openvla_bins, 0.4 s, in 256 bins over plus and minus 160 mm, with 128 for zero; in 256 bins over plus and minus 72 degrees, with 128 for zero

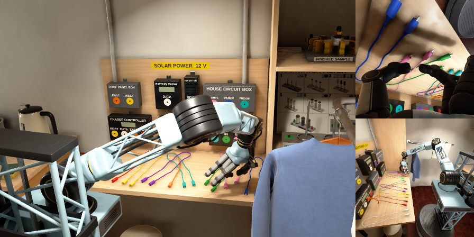R 248 247 1533, -13 81 57, -91 13 -39, 18, tips 0 -22 157, 30 125 157, 0 20 160, -30 121 160. Base. Camera 836, -5 -93 -35

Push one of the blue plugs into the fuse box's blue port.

152 147 116 95 129 119 43 128 126 128 128 128 128 128 131 128 128 128 128 128 128 128
